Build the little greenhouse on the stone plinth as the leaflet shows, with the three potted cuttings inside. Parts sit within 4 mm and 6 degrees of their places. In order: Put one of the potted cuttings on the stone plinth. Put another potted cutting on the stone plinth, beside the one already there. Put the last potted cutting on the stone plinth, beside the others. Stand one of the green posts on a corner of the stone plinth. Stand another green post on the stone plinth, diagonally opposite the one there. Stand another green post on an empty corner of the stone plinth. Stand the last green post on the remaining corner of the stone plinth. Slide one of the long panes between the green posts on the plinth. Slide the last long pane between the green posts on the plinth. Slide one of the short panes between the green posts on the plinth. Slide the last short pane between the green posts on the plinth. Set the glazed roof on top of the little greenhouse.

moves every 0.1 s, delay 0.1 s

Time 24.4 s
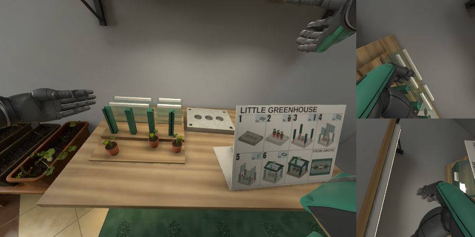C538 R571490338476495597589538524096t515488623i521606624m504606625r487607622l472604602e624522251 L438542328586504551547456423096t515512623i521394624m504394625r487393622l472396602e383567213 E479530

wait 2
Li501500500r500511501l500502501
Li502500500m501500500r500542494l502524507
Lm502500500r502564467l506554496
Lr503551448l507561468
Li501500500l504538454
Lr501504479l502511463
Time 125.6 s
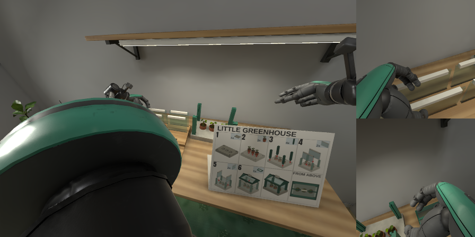C536 R596553348454567558578500562035t515522624i524572625m506572625r490540566l479539559e589533220 L444601416545588487472500404044t515483624i524424625m507424625r490459566l478461560e433579321 E560535

hold
hold
hold
L504509499501501500500t500498500i500502500m500502500
L507518498t500495500i500505500m500505500
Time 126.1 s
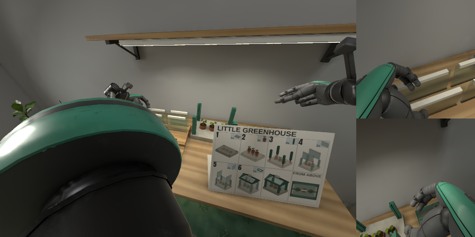C536 R596553348454567558578500562035t515522624i524572625m506572625r490540566l479539559e589533220 L445602416545588487472500404043t515482624i524424625m507424625r490459566l478461560e436580322 E560535

L508521497
L507517498t500496500i500505500m500505500
L505511499t500501500i499500500m499500500
Lt500496500i499502500m500502500r500500499l501500499
Lt500499500i500501500r500501500l501500500
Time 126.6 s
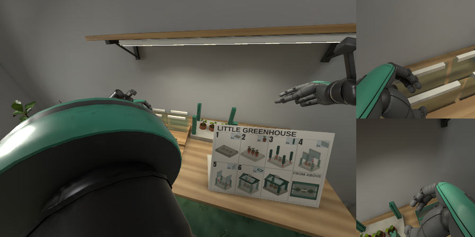C536 R596553348454567558578500562035t515522624i524572625m506572625r490540566l479539559e589533220 L448610415545588487471500404034t515478624i523429625m506429625r490459566l478461559e438584320 E560535

Lt500498500
Lt500499500i500501500m500502500
Lt500496500i500504500m500505500
Li500504500r500499500
Lt500496500i500504500m500505500
Lt500496500i500504500m500505500
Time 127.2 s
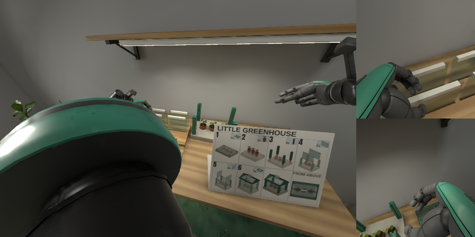C536 R596553348454567558578500562035t515522624i524572625m506572625r490540566l479539559e589533220 L448609415545588487471500404023t515473624i524434625m507435625r490460566l479461559e438584320 E560535

Lt500496500i500504500m500505500
Lt500496500i500505500m500505500
Lt499496500i500505500m500505500
Lt499496500i500505500m500505500
Lt500496500i500505500m500505500
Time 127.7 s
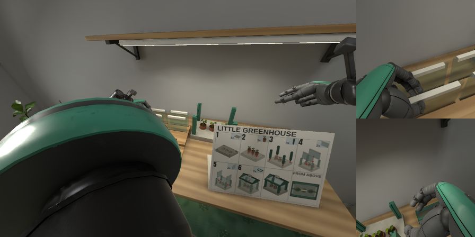C536 R596553348454567558578500562035t515522624i524572625m506572625r490540566l479539559e589533220 L448609415545588487471500404010t515468624i524441625m507442626r490460566l479461560e438584320 E560535

Lt500501500i500505500m500500499
hold
Lt500493498i499501499m499503498r500500499
Lt501487497i499502499m499506499r500500497l500500498
L500498499t501488497l501500497
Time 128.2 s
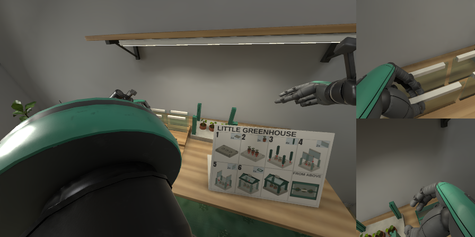C536 R596553348454567558578500562035t515522624i524572625m506572625r490540566l479539559e589533220 L448609415545588487471500404008t515467624i524444626m506444625r490460565l479461559e438584320 E560535

L499491499t501491498i499503499r500500497
L499482499i499504498m500506497r500500497l501499497
L498474494r500500497
L497471486r500500497l500500498
L496469473i500502499m500505498r500500497l500500498
